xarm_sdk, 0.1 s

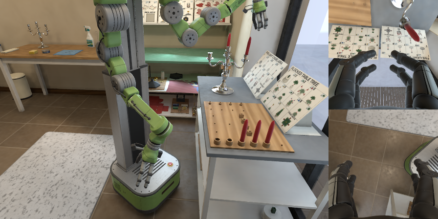R 340 -328 677, -20 -34 -92, -75 66 -8, 126, tips 18 -74 147, 18 74 147, -18 74 147, -18 -74 147. L 438 644 1218, 24 22 -95, -62 79 3, 31, tips 19 23 146, 18 -23 147, -18 -23 147, -18 23 147. Base. Camera 850 -750 1379, -57 66 -49, 76 65 -1
right.set_servo_cartesian([340.3, -328.2, 677.4, -175.1, -23.0, -133.0])
right.set_gripper_position(850)
right.move_thumb(18.4, -73.9, 146.7)
right.move_index(18.4, 73.8, 146.7)
right.move_middle(-18.4, 73.7, 146.7)
right.move_ring(-18.4, -73.7, 146.7)
left.set_servo_cartesian([438.2, 643.7, 1218.3, 178.3, 18.9, -142.5])
left.set_gripper_position(207)
left.move_thumb(18.6, 23.4, 146.4)
left.move_index(18.4, -23.3, 146.6)
left.move_middle(-18.4, -23.3, 146.8)
left.move_ring(-18.4, 23.3, 146.8)
base.move(0.0, 0.0, 0.0)

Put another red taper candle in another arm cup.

right.set_servo_cartesian([340.3, -328.1, 677.8, -175.2, -23.0, -133.0])
right.move_thumb(18.4, -73.8, 146.7)
right.move_index(18.4, 73.6, 146.7)
right.move_middle(-18.4, 73.6, 146.7)
right.move_ring(-18.4, -73.6, 146.7)
left.set_servo_cartesian([468.9, 598.1, 1200.3, 178.7, 18.5, -142.4])
left.set_gripper_position(206)
left.move_thumb(18.6, 23.8, 146.3)
left.move_index(18.4, -22.7, 146.5)
left.move_middle(-18.4, -23.6, 146.9)
left.move_ring(-18.4, 23.6, 146.9)
base.move(-0.1, 0.1, 0.0)
